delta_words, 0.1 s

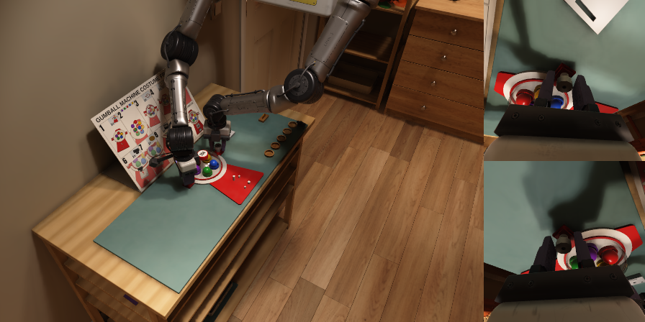R -188 950 914, 1 100 0, -43 0 90, 33. L -87 951 1081, 0 100 0, 100 0 -9, 33. Base. Camera 999, 0 69 72, 100 0 0

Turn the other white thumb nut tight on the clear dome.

R right 1 ccw 17 close 15 L ccw 18 close 15 B500500500
